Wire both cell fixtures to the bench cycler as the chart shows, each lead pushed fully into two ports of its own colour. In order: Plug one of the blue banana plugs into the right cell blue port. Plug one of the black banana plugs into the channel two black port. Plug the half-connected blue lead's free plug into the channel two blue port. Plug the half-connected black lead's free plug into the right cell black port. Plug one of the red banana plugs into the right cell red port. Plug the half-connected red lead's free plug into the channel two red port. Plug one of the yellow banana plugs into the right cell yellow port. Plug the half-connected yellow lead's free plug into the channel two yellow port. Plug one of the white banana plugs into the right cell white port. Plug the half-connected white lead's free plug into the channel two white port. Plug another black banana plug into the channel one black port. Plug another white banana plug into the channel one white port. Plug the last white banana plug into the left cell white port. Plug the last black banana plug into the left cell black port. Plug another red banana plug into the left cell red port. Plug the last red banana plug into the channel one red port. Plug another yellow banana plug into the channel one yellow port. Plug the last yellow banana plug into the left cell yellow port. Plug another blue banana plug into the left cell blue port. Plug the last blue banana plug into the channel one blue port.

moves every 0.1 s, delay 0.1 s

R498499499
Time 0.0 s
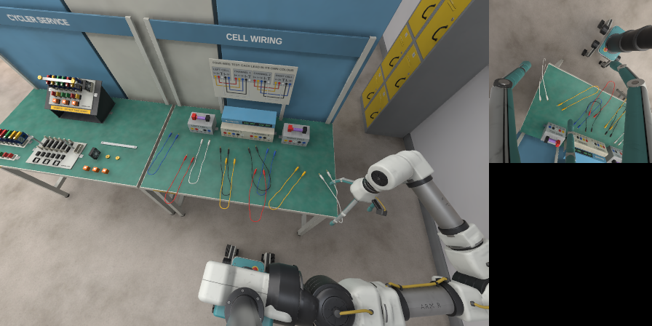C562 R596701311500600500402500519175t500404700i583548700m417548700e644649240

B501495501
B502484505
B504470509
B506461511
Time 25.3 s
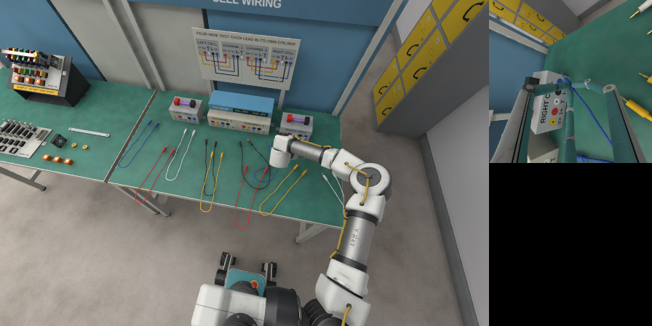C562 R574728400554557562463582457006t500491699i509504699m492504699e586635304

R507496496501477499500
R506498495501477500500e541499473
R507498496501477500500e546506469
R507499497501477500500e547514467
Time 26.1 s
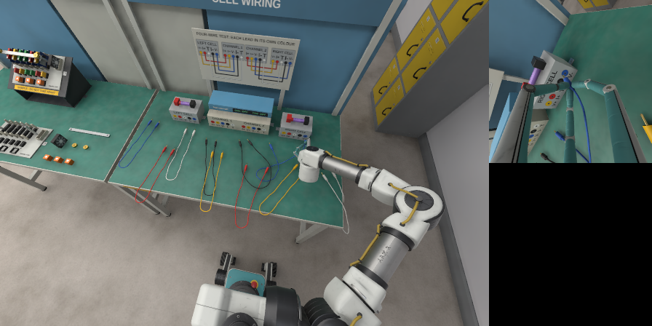C562 R576729401518555582489584446006t500491699i509504699m491504699e611636288

R501516513
R501512510
R500506505
hold
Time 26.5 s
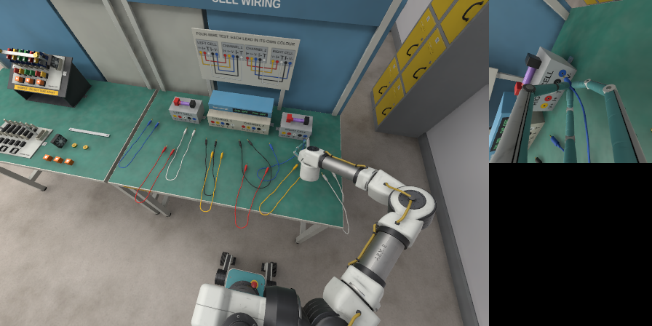C562 R577734405516555582490584446006t500491699i509504699m491504699e611640289

hold
hold
R501499500500497500500
R503500500501495500500e508505493
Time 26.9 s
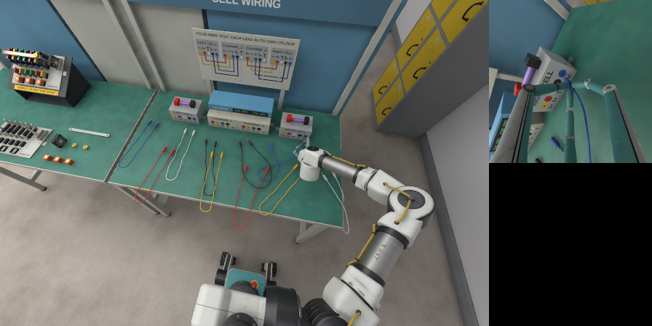C562 R577734405516555582490584446006t500491699i509504699m491504699e611641289

R504499502e509509493
R503499503e507510495
R502499506e502509500
R501498508e499505502
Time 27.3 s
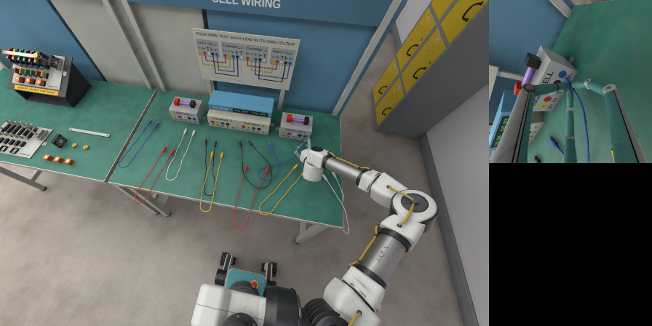C562 R578735406512554583492584446006t500491699i509504699m491504699e613643287

hold
hold
hold
hold
hold
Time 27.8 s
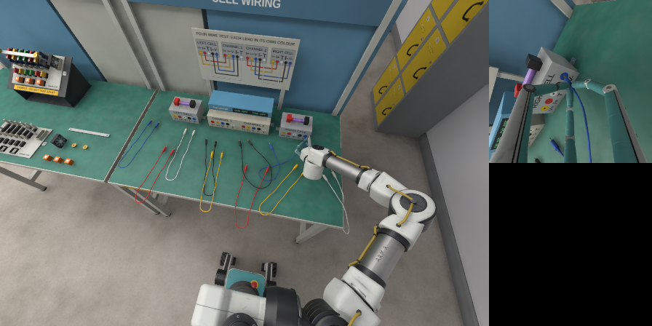C562 R578734408512554583492584447006t500491699i509504699m491504699e613643287

R500498503500501500500t500504499i493497498m508497498
R500497507500503500500t500507498i490495496m511495496
R500496509500504500500i489495496
R501496510t500502499i492495497m509495497
R502496510500502500500m508496497
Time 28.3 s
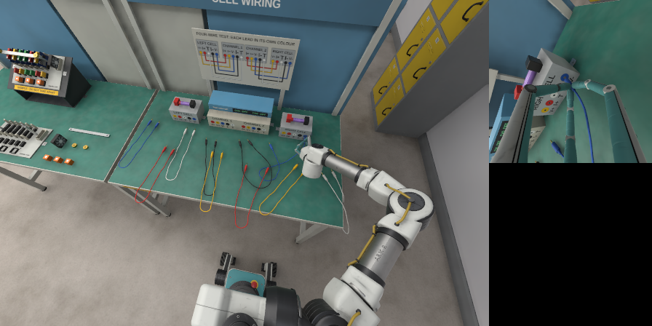C562 R579734410514554583491584447003t500494698i508505698m492504699e611643289

R502497509
R502496510m508495497
R502497511t500500501m508494497
Rt500499500
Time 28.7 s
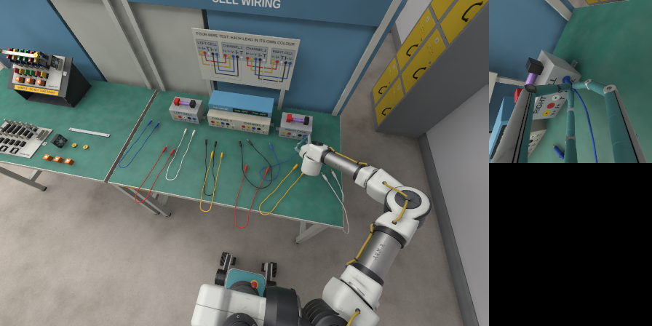C562 R579734412515555582490584446004t500495697i508506698m492505698e610643291

Rt500501500i493495498m507495498
Rt500501499
hold
hold
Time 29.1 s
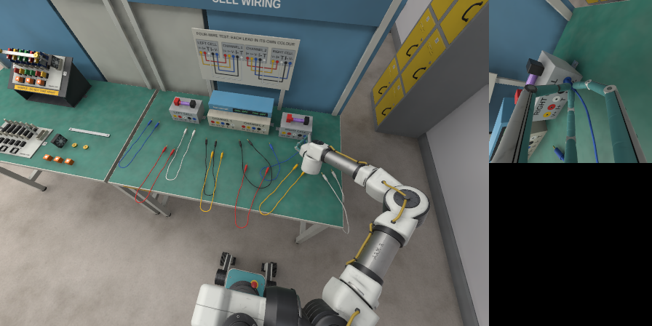C562 R579734413515555582490583446004t500495697i509507699m493506698e610644291

R501498502
R500499499
R499500497
R498500495
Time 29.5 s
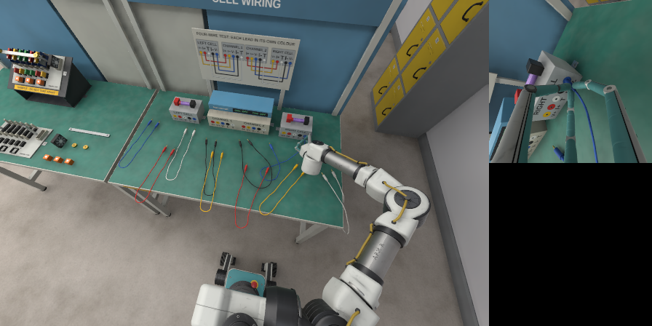C562 R579734412515555582490584446003t500495697i508506699m492505699e610644290

Rt500501500
R498499497i493498498m507498498
hold
Ri494498497m507497497
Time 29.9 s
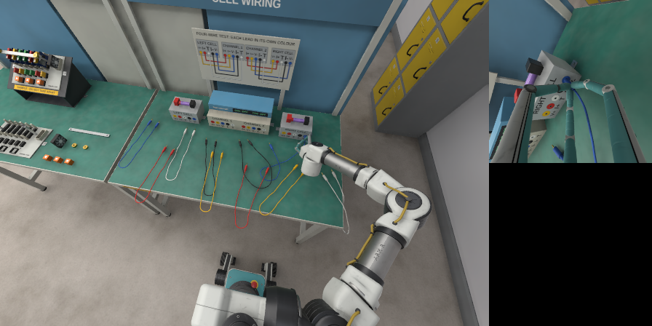C562 R579734411515554583490584447002t500494697i508503699m493503699e611644289

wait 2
Ri494498498
Rt500501500i495499499m505499498
R499499498t500496501i500501500m501501500
R499497497t500492502i504504501m495504501
R498495496t500491501i506505501m494505501e499495500
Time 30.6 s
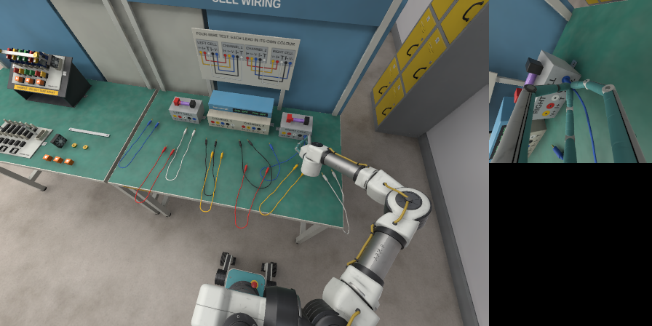C562 R579734411515554583490584447001t500494698i507502698m493502698e611644289

R497488492t500495501i506505501m494506501
R493478487i503502501m497502501
R483473481500498499500
R466476479499493499500
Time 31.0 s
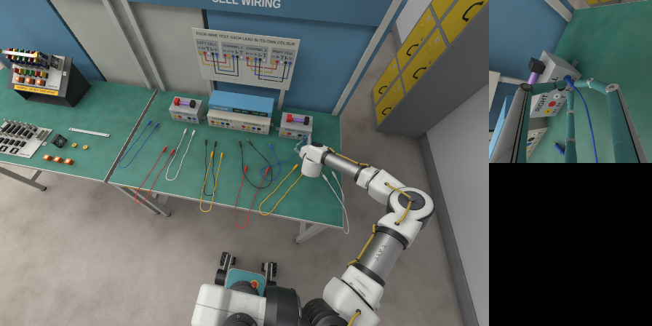C562 R578731409515554583490584447019t500485700i514508699m486508700e612642288

R450484478499488499500m501500500e499487498
R440490479499485500500e495488502
R435492479499483500500
R434492479499483500500
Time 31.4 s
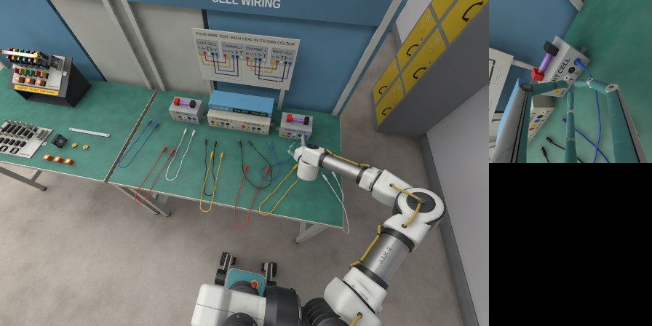C562 R564725402506555583497584445018t500485700i514508700m487508700e612637287

R434493479498483500500e489492508
R434493479498484500500e487491510
R434493480499484500500e483490512
R433492479499484500500e484493512
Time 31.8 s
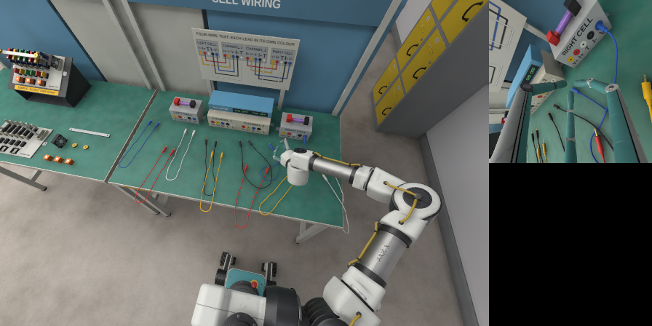C562 R541723394490556582507583444018t500485700i514508700m487508700e608634290

R434492480499483500500e482491513
R433493480499483500500e480492514
R434494480499483500500e476491514
R433491480499483500500e474489515
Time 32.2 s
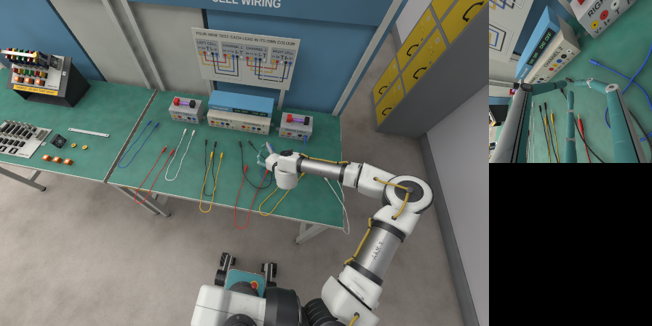C562 R520720387477557579517582445018t500485700i514508700m487508700e601630294

R434493479499483500500e472491516
R434493481499483500500e469489515
R446495484499487500500e473493513
R466496489499492500500e483496508
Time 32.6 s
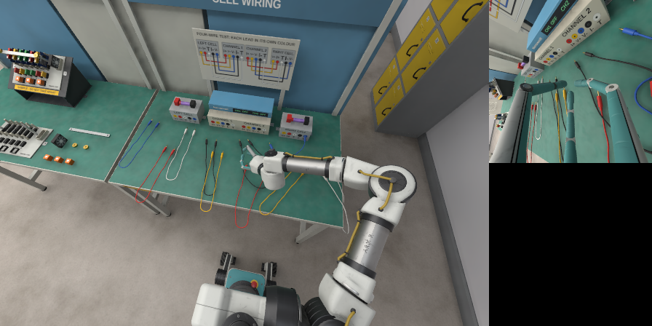C562 R494719380460558571529581449018t500485700i514508700m487508700e592627300

Re496500502
hold
hold
R499499499
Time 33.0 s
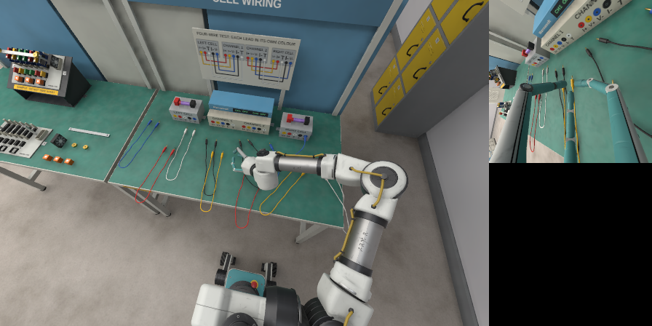C562 R486718377456559568532581451018t500485700i514508700m487508700e588626301

B503498500
B513492500
B527484499
B539476499
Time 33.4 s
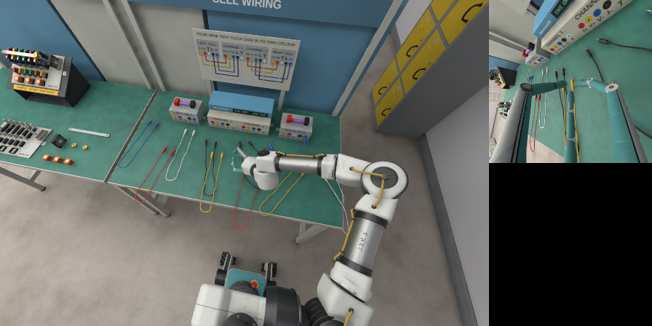C562 R487718377456559568532581451018t500485700i514508700m487508700e590626302

B546471499
B549469499
B547471499
B540476499
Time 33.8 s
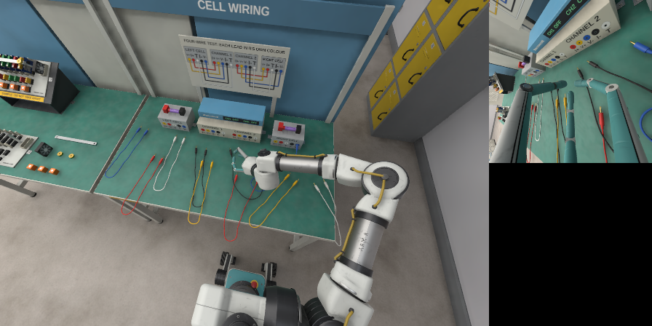C562 R487718377455559568532581451018t500485700i514508700m487508700e590626301

B528484500
B513493500
hold
hold
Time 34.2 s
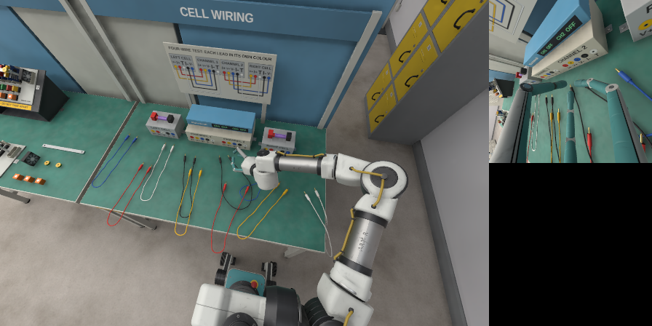C562 R484718376455559567532581451018t500485700i514508700m487508700e584626301

hold
hold
hold
hold
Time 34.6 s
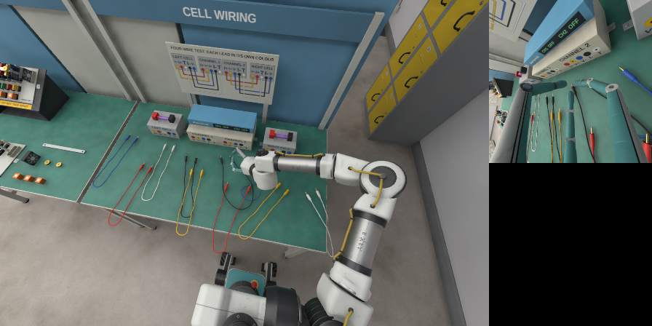C562 R486718377456559567532581451018t500485700i514508700m487508700e587626301

hold
hold
hold
R498512499
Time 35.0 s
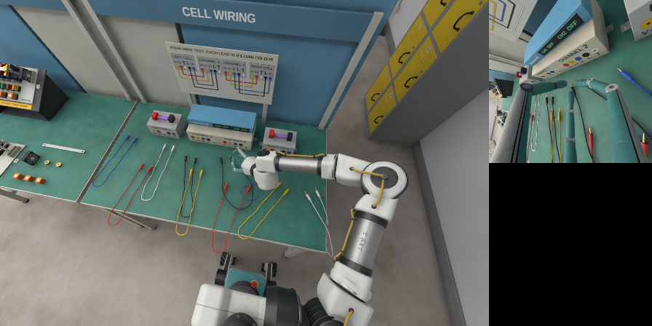C562 R486718377455559567532581451018t500485700i514508700m487508700e588626301

R498524500
R498536500e502532509
R498537501e499534509
R497537499e499534508
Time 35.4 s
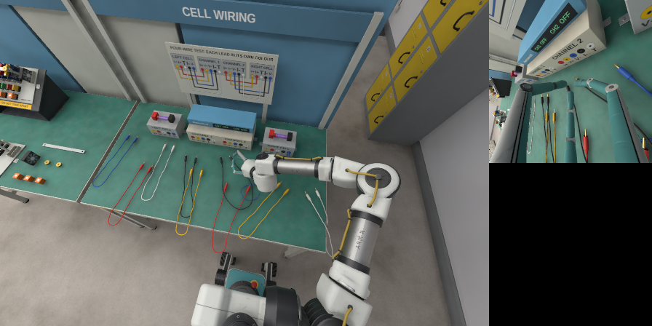C562 R486726377455559567532581451018t500485700i514508700m487508700e588632303

R497535499e499534507
R498525499
hold
hold
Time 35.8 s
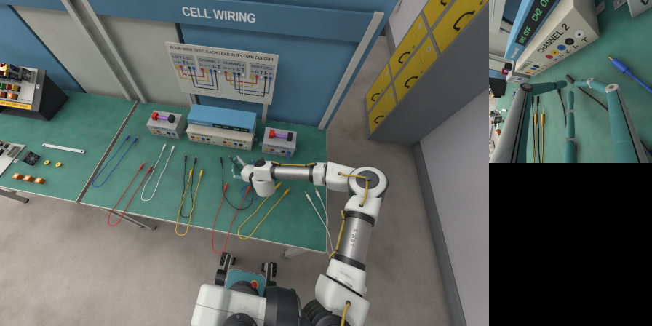C562 R485737377455559567532581451018t500485700i514508700m487508700e587642305

hold
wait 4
R500499500
hold
hold
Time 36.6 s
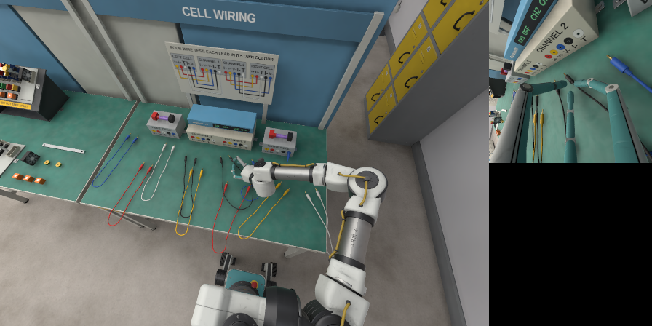C562 R485738377455559567532581451018t500485700i514508700m487508700e588643305

hold
R494498508500498500500
R489499516500497500500
R488506517500497500500
R491515511
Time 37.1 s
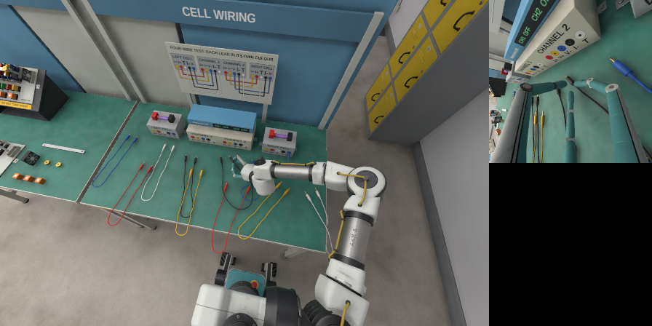C562 R484737380454559567533581451018t500485700i514508700m487508700e586643306

R495517505500499500500e500522502
R497515503e502523501
R498508501e502516500
Re501509500
